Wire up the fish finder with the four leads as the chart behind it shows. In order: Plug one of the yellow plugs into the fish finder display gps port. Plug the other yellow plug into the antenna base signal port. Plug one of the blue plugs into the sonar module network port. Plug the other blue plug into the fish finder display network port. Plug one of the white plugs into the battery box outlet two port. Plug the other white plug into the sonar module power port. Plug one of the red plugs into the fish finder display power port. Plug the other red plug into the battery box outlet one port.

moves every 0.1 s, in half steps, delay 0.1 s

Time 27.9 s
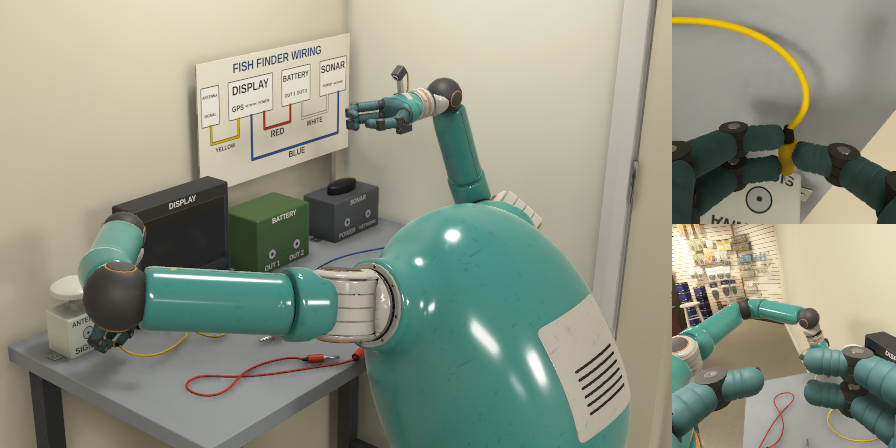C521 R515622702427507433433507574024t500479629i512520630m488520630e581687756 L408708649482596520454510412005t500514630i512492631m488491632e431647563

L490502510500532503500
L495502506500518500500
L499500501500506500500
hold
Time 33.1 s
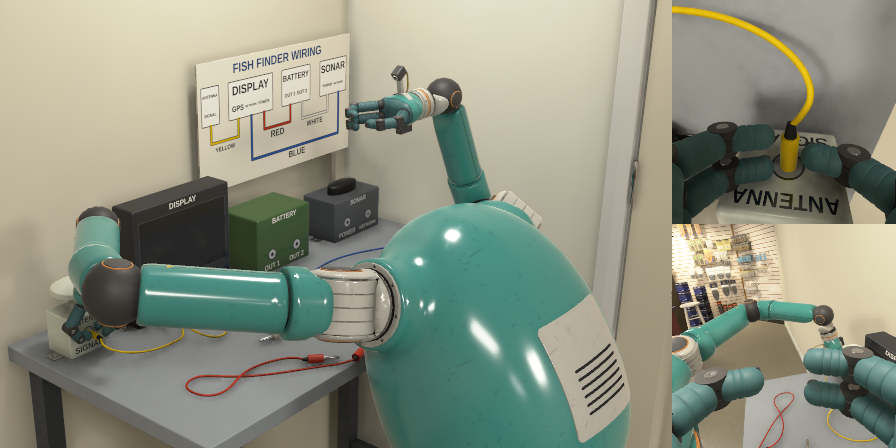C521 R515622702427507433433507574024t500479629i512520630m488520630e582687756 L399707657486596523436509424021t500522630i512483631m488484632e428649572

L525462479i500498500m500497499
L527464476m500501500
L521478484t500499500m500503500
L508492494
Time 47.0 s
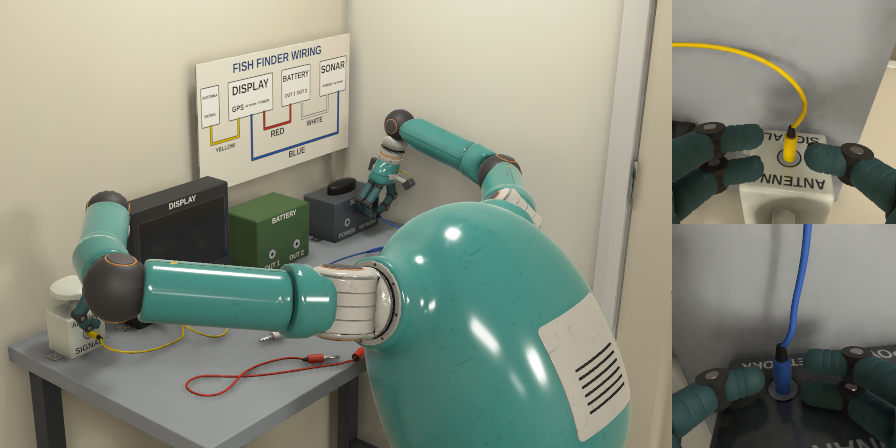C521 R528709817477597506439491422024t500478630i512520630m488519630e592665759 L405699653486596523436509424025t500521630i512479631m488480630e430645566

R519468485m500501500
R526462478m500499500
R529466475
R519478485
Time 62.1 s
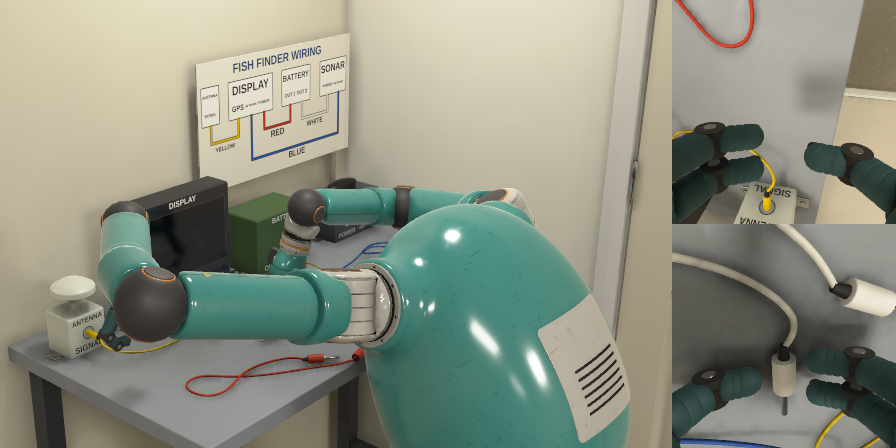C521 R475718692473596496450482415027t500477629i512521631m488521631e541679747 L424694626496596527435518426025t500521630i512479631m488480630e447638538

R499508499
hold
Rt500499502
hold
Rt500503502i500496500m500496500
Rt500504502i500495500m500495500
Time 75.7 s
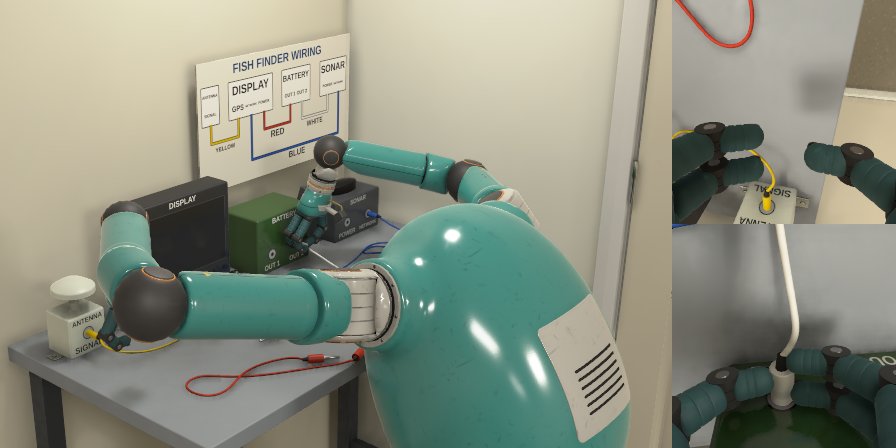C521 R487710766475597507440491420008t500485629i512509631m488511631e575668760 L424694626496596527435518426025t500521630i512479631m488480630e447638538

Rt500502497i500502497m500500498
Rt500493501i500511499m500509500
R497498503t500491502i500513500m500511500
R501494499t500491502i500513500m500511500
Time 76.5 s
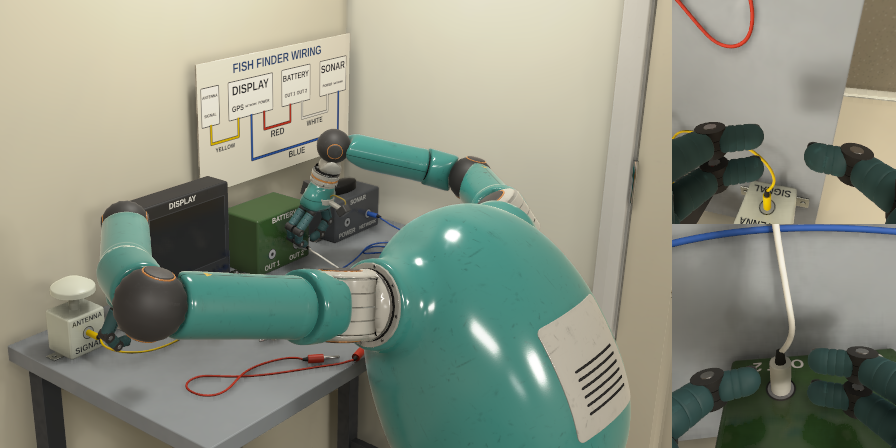C521 R490706764475597507440491420029t500476630i512522630m488522630e576667760 L424694626496596527435518426025t500521630i512479631m488480630e447638538

R521476484
hold
hold
hold
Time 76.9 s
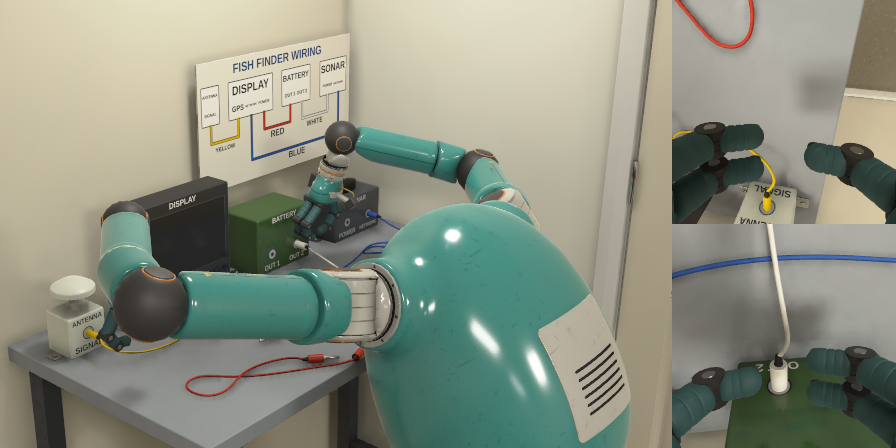C521 R493701761475597507440491420027t500477629i512522631m488522630e580663760 L424694626496596527435518426025t500521630i512479631m488480630e447638538

R496502477
R494502454500498500500
R492502432500490500500
R490502417499482499500
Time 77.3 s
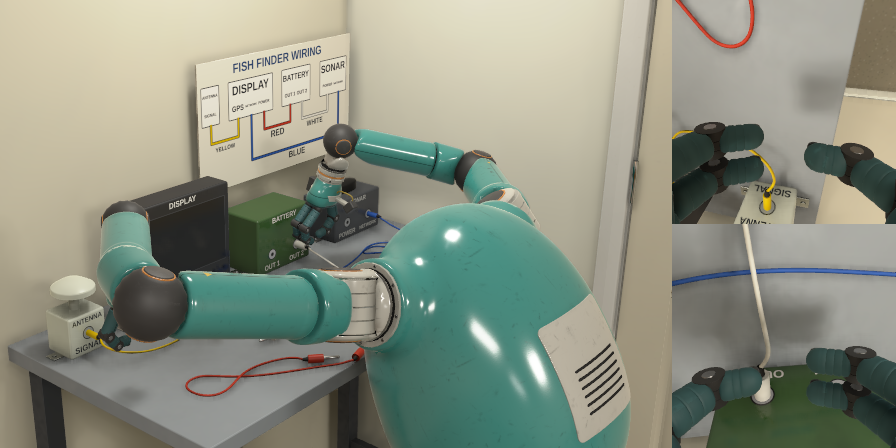C521 R492702755475597507442491419027t500477629i512522631m488522630e579663760 L424694626496596527435518426025t500521630i512479631m488480630e447638538

R488502404497472500500
R488504399497462500500
R488504396497456500500
R486506397497454500500
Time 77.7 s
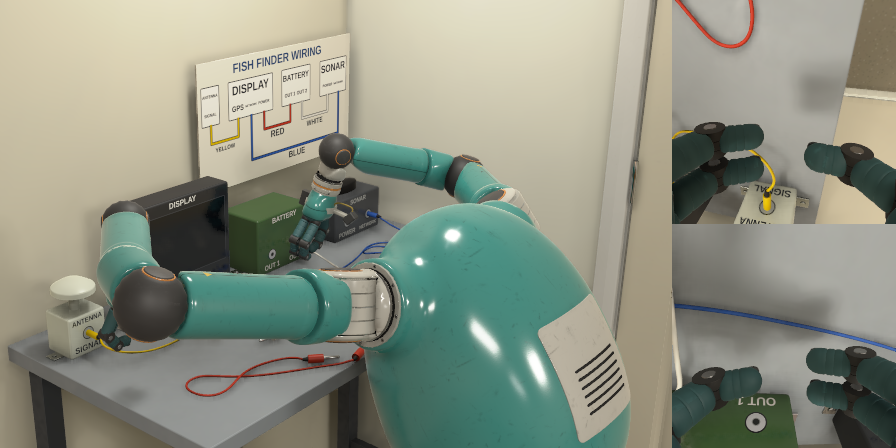C521 R490702733475597500462490408027t500477629i512522631m488522630e573666760 L424694626496596527435518426025t500521630i512479631m488480630e447638538

R486506397496452499500
R486506397496450499500
R486508397496448499500
R486510394496446499500
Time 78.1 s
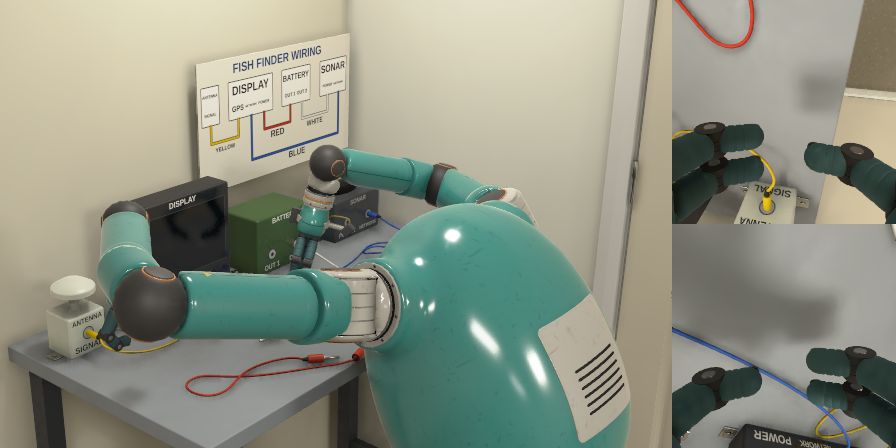C521 R487704710477597488498487401027t500477629i512522631m488522630e561670757 L424694626496596527435518426025t500521630i512479631m488480630e447638538

R486512394496444499500e430512473
R487514400496444499500
R490516411496444499500
R490518425496448499500
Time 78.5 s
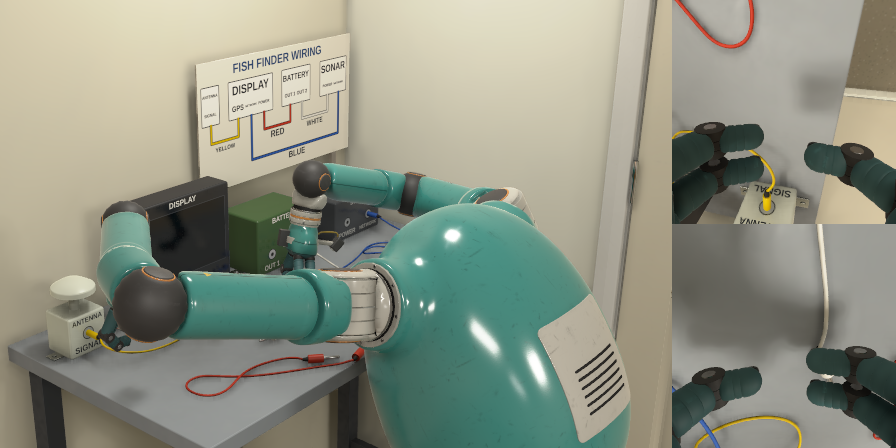C521 R484707685488596477543484411027t500477629i512522631m488522630e542674749 L424694626496596527435518426025t500521630i512479631m488480630e447638538

R492520446497458497500
R496520469499468499500
R498512487500482500500
hold
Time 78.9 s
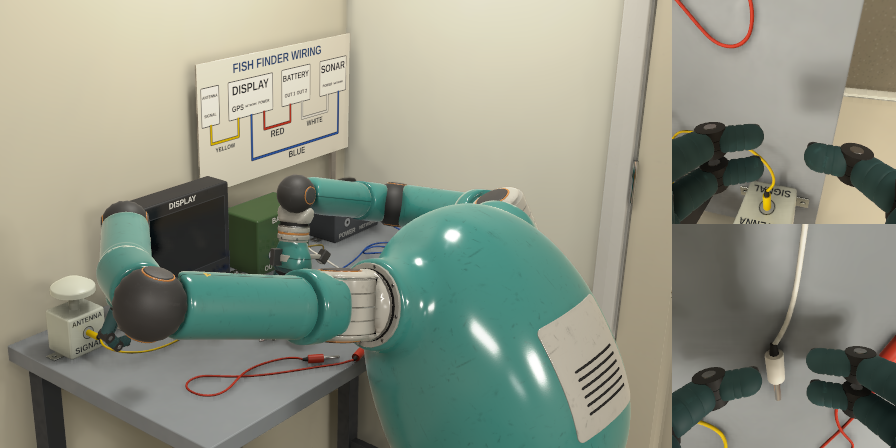C521 R483711677495596473563482424027t500477629i512522631m488522630e536676745 L424694626496596527435518426025t500521630i512479631m488480630e447638538

hold
R490512496
R481524491497500500500
R481532491
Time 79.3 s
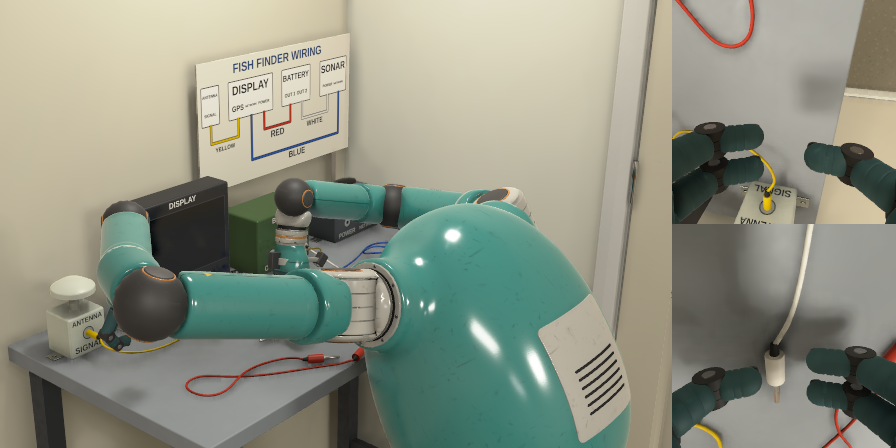C521 R482713677495596473564482425027t500477629i512522631m488522630e535677744 L424694626496596527435518426025t500521630i512479631m488480630e447638538

R487532496
R494528497
R499520499
hold
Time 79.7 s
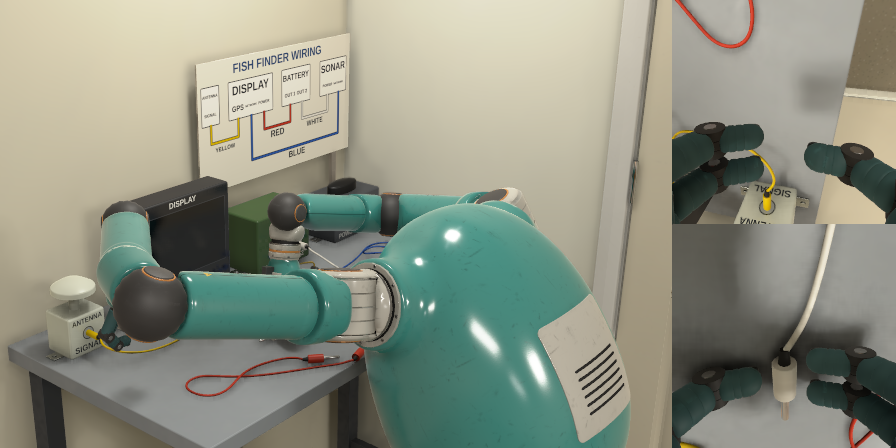C521 R479719675495596472564482425027t500478629i512522631m488522630e534681742 L424694626496596527435518426025t500521630i512479631m488480630e447638538

hold
Rt500499502
hold
Rt500502502i500496500m500496500
Rt500503501i500495500m500495500
Rt500503501i500495500m500495500
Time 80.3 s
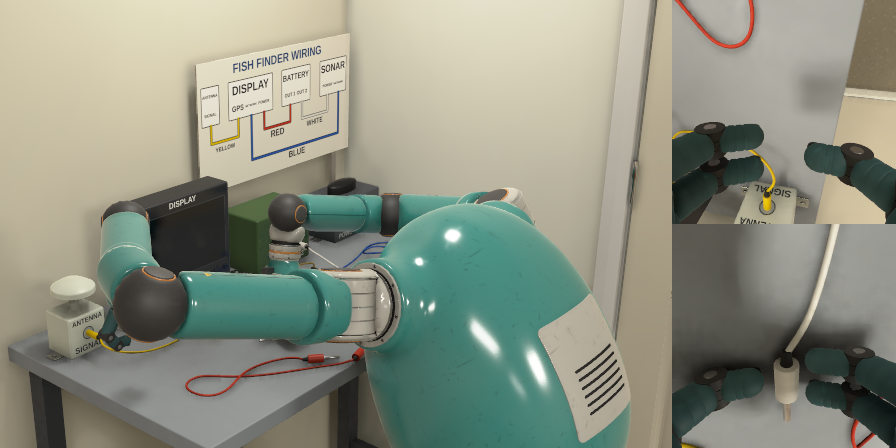C521 R479719676495596473564482425024t500479628i512520631m488520630e534681742 L424694626496596527435518426025t500521630i512479631m488480630e447638538

Rt500503501i500495500m500495500
Ri500495500m500495500
Rt500502501i500495500m500495500
R503506500t500502501i500495500m500495500
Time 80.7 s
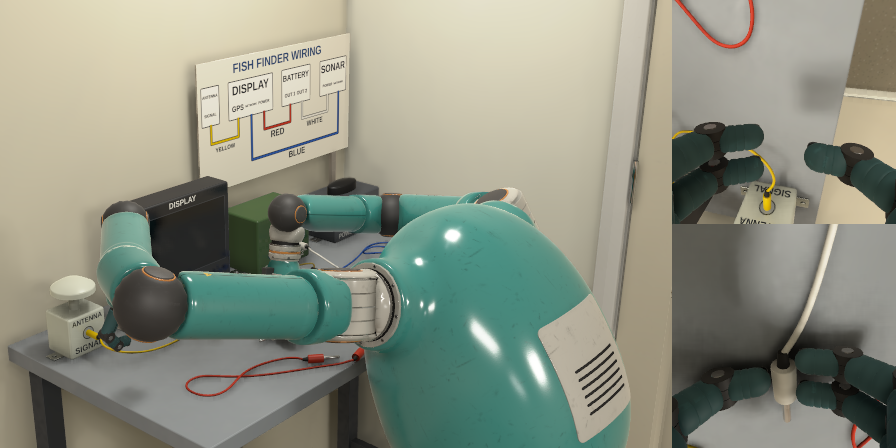C521 R479719676495596473564482425014t500483629i512514631m488514630e534681742 L424694626496596527435518426025t500521630i512479631m488480630e447638538

Rt500500501i500499500m500498500
R503504500t500501500i500498499m500499499
R501498499t500503498i500496497m500497497
R501490499t500506497i500494497m500495497
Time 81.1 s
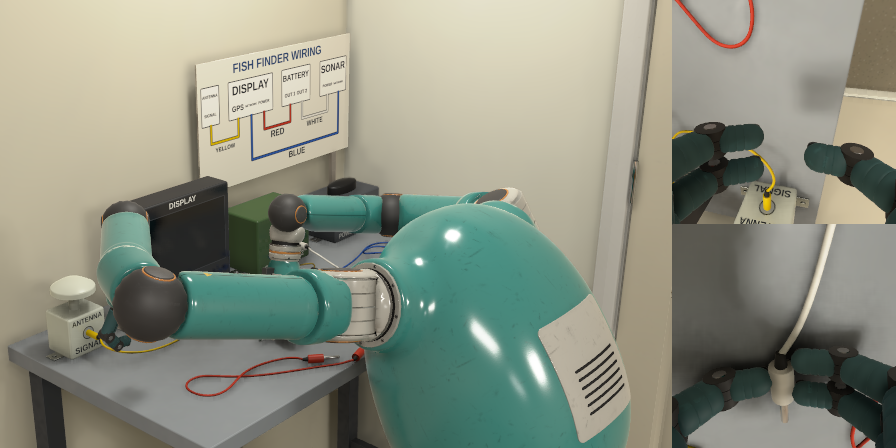C521 R479719676495596472564482425012t500484629i512512631m488512630e534681742 L424694626496596527435518426025t500521630i512479631m488480630e447638538

R500478500t500504498i500496498m500496498
R501472501m500496499
R501468501i500496498
R500468500t500505499
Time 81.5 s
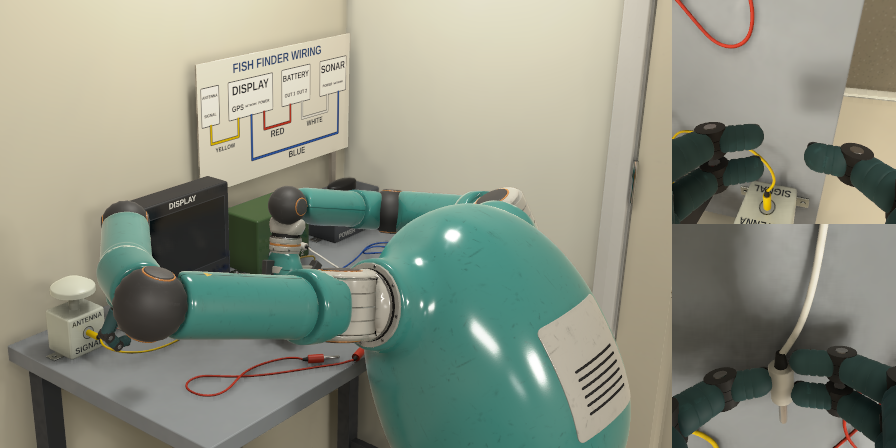C521 R479714675495596472564482425010t500484628i512512630m488511630e533679742 L424694626496596527435518426025t500521630i512479631m488480630e447638538

R500480500t500505498
hold
R500500500
hold
R500500503t500506497i500494498m500494498
R509496519t500511494i500490496m500491495
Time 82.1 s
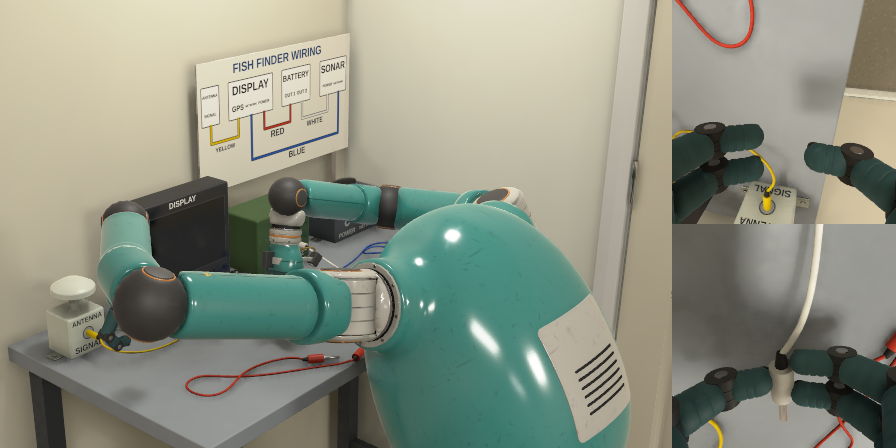C521 R479711676495596472564482425010t500485629i512512630m488512630e533677742 L424694626496596527435518426025t500521630i512479631m488480630e447638538

R520492540500502500500t500513492i500488494m500488494
R529490563500510500500t500514492
R535492577501520501500i500488494m500487493
R540496584503528500500t500515491
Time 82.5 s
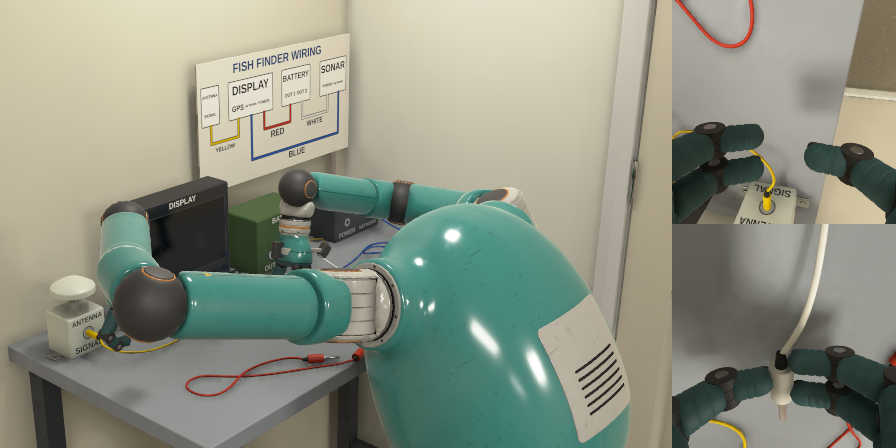C521 R484709686493596473560482422009t500485629i512511630m488511631e540676747 L424694626496596527435518426025t500521630i512479631m488480630e447638538

R541496588503532500500
R540496589501534501500
R540498589501534501500e597480531
R540498586503534500500e593476524
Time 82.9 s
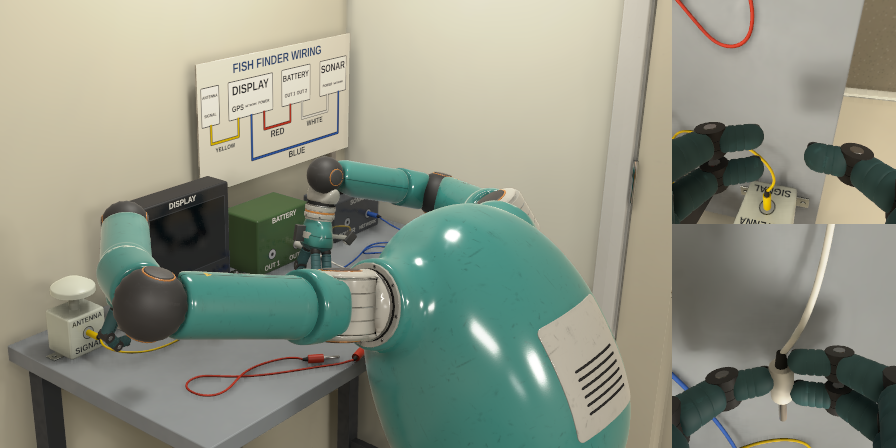C521 R493708705486596477539484409009t500485629i512510631m488511631e559674756 L424694626496596527435518426025t500521630i512479631m488480630e447638538

R538498585503534500500e587478515
R538500585503534500500e587476510
R537500584503534500500
R538500585503534500500
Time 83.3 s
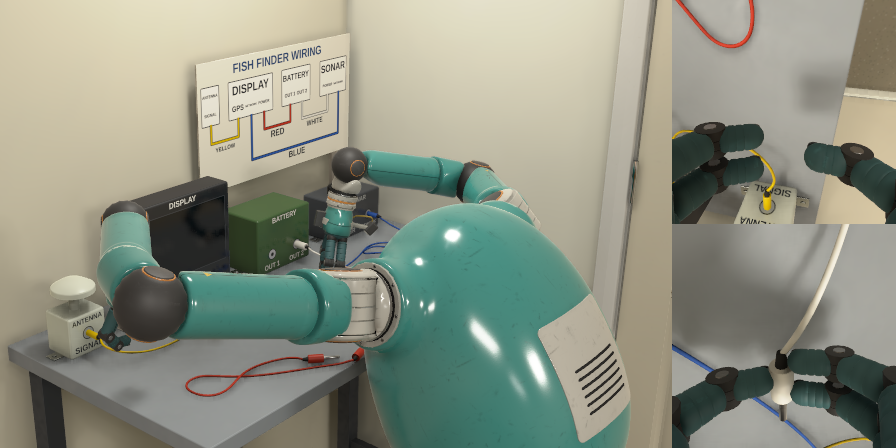C521 R501708724480597483515486402009t500485629i512510631m488511631e579669760 L424694626496596527435518426025t500521630i512479631m488480630e447638538

R536500585503534500500
R536500585503536500500
R537502586503536500500
R536500588503534500500
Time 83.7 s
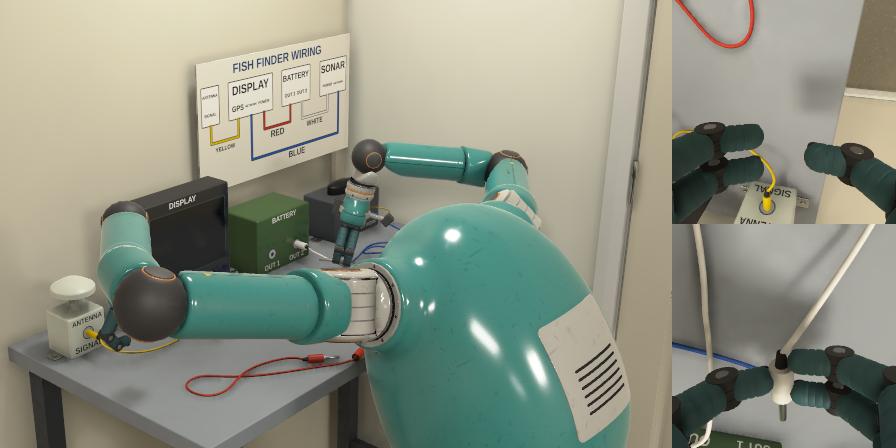C521 R509708743477597490488487401009t500485629i512510631m488511631e594663759 L424694626496596527435518426025t500521630i512479631m488480630e447638538

R536500588503534500500
R536502588503534500500
R536502588503534500500
R534502592503534500500
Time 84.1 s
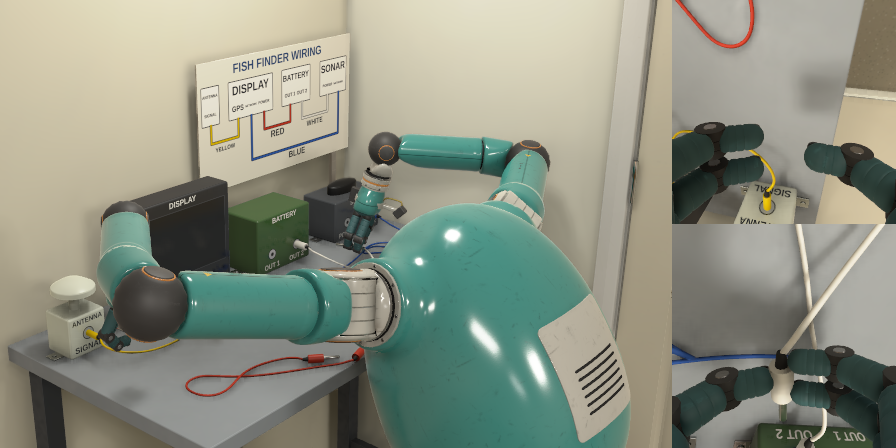C521 R517709763475597498464489408009t500485629i512510631m488511631e605657756 L424694626496596527435518426025t500521630i512479631m488480630e447638538

R534504595503534500500
R532506592501528499500e507486496
R527504585501520499500e500498500
R515504572503512500500e490510505
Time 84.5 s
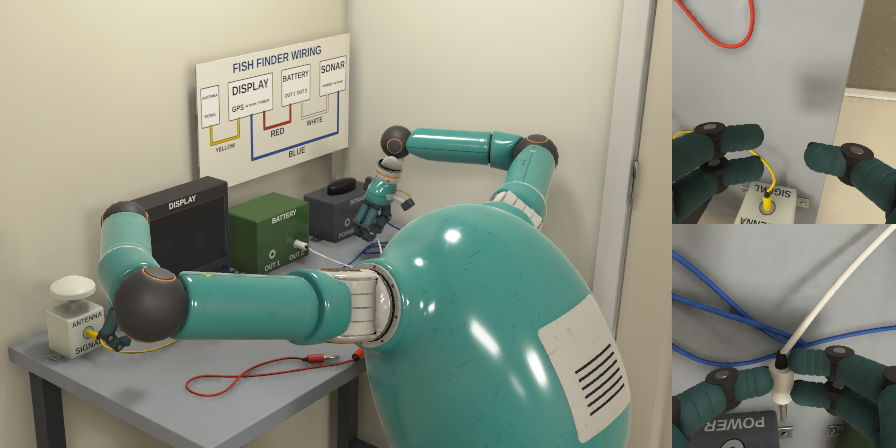C521 R525710783476597505444490418009t500485629i512510631m488511631e609653755 L424694626496596527435518426025t500521630i512479631m488480630e447638538

R506508555
R500508530
hold
hold
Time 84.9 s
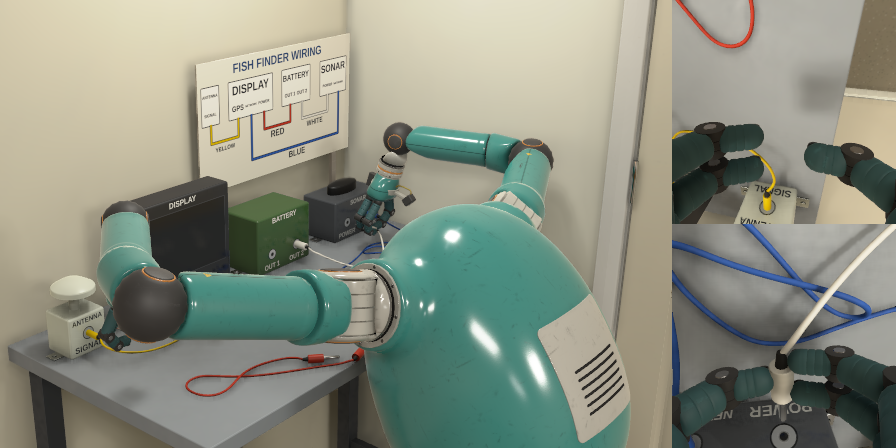C521 R526711793476597506441491420009t500485629i512510631m488511631e607656756 L424694626496596527435518426025t500521630i512479631m488480630e447638538

R501500499
hold
hold
R490498507499498501500
R484496515t500515490i500489495m500487492
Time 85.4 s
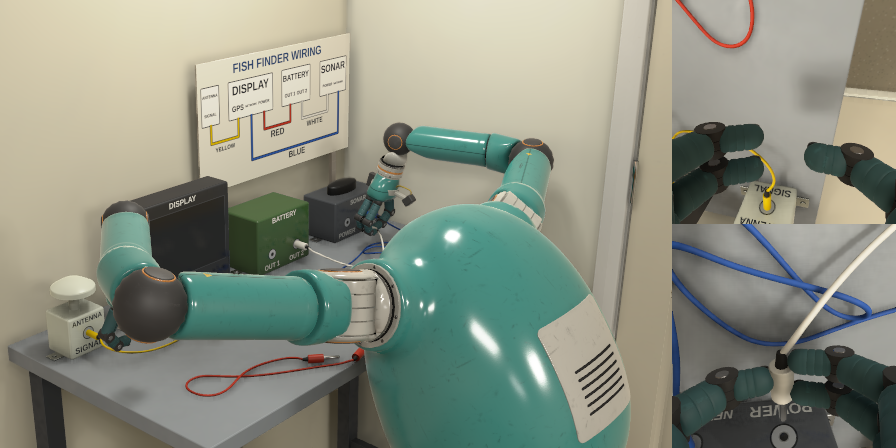C521 R526711793476597507441491420009t500485629i512510631m488511631e607656756 L424694626496596527435518426025t500521630i512479631m488480630e447638538

R485498513500498500500
R490500507
hold
R497500500
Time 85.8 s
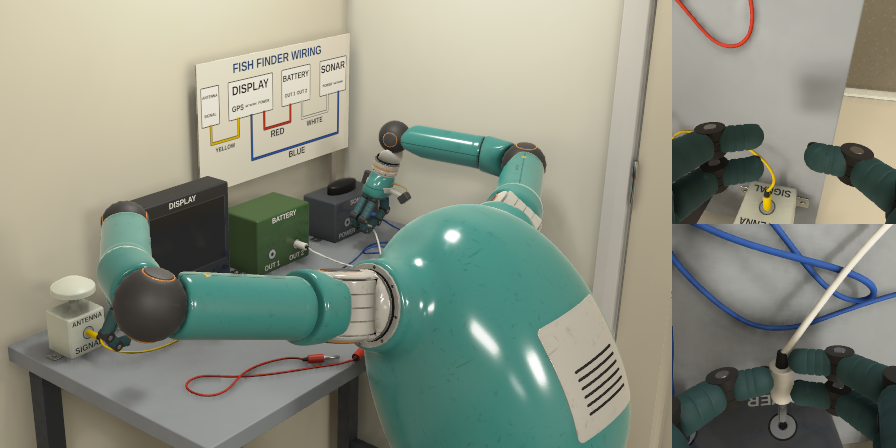C521 R523710795476597506442490419009t500485629i512511631m488511631e603658757 L424694626496596527435518426025t500521630i512479631m488480630e447638538

hold
hold
hold
R499500501
R499500504
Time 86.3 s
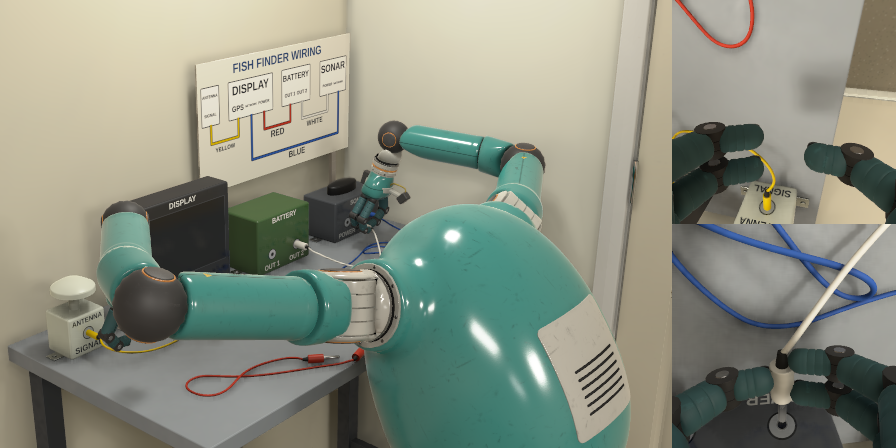C521 R523710795476597506442490419009t500485629i512511631m488511631e603658757 L424694626496596527435518426025t500521630i512479631m488480630e447638538

R496500504
R496500504
R496500504
R495500506
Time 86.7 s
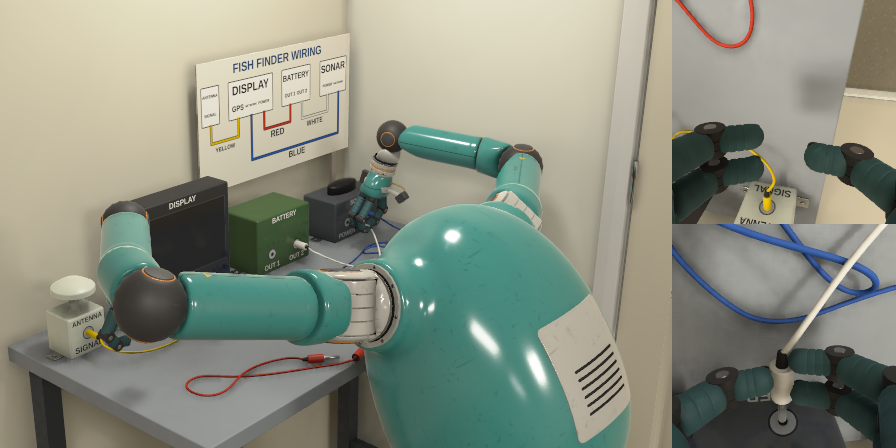C521 R522710796476597506442490419009t500485629i512511631m488511631e602659757 L424694626496596527435518426025t500521630i512479631m488480630e447638538

R490500507
R489500509
R492500506
hold
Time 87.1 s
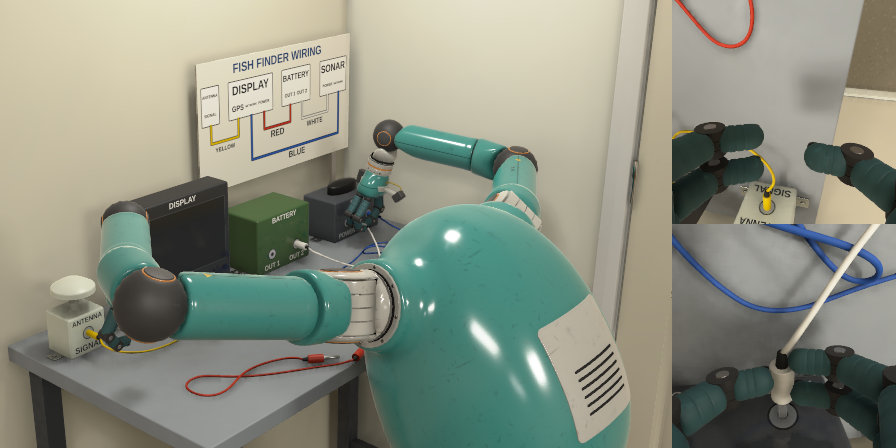C521 R520710798476597506442490419009t500485629i512511631m488511631e599661758 L424694626496596527435518426025t500521630i512479631m488480630e447638538

hold
R495500506
R489500509
R486498512t500515489i500488493m500486491
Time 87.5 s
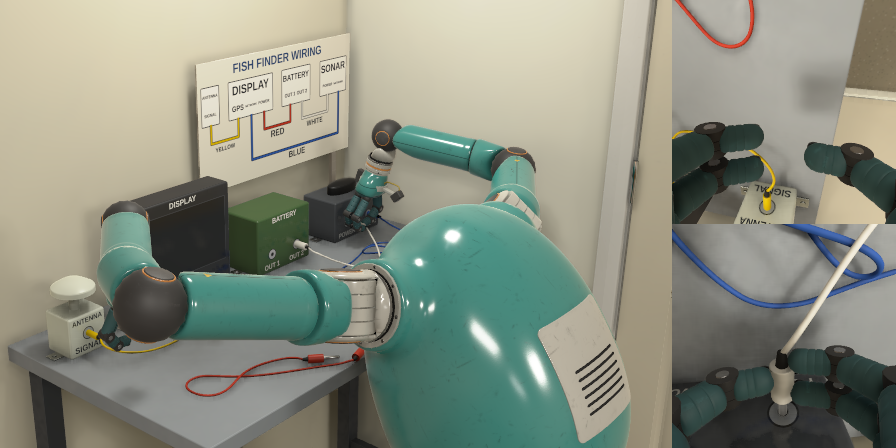C521 R519711798476597505442490419009t500485629i512511631m488511631e598661758 L424694626496596527435518426025t500521630i512479631m488480630e447638538

R484498515t500517487i500486492m500485490
R484500515t500519486i500485491m500483489
R482498516t500520485i500484491m500482489
R478496518
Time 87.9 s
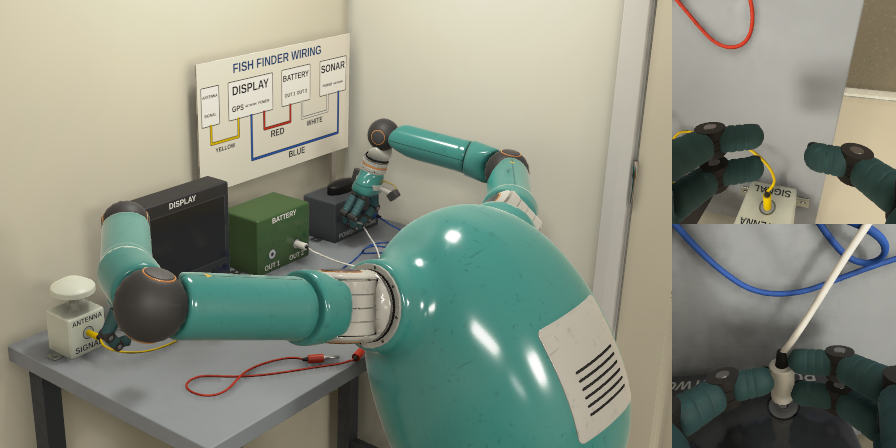C521 R518711800477597505442490419009t500486629i512511631m488512631e595663759 L424694626496596527435518426025t500521630i512479631m488480630e447638538

R475498521t500519486i500483489
hold
hold
R495498506
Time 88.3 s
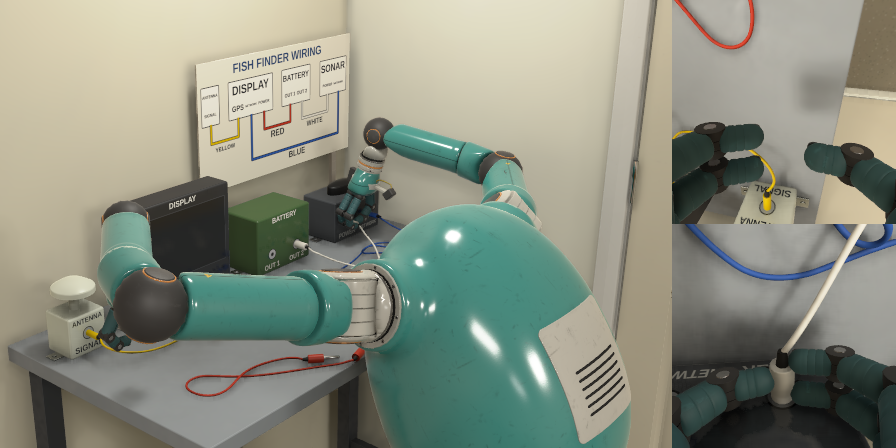C521 R516711801477597505442491419008t500486629i512511631m488511631e592664759 L424694626496596527435518426025t500521630i512479631m488480630e447638538

R499498504
R501498501
R503498500
hold
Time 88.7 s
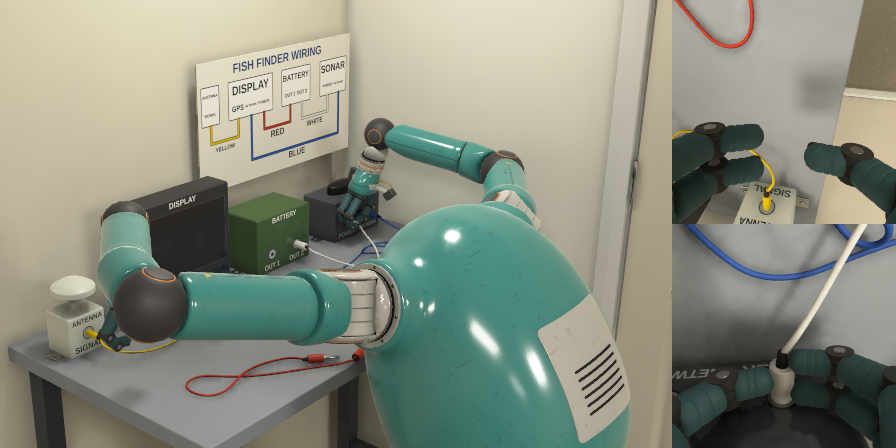C521 R516710801476597506442491419008t500486629i512511631m488511631e593663759 L424694626496596527436518426025t500521630i512479631m488480630e447638538

hold
R497498503t500510494i500491495m500491495
R495498506t500499500i500499500m500499500
Rt500498500i500501500m500501500
Rt500497500i500502500m500503500
